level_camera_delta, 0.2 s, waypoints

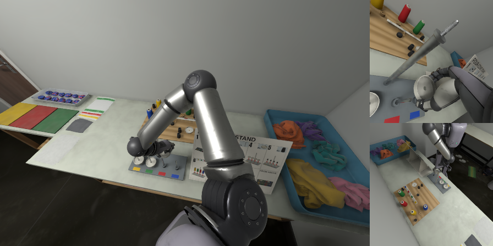R -98 560 299, 1 100 1, 77 -1 64, 53, tips 12 7 104, 20 72 105, 5 71 105, -8 36 47. Base. Head -45 49. Camera 715, 0 75 66, 100 0 0

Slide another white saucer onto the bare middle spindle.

R482523485499500501485t500510500i499495500m500495500r500500500 B500500500
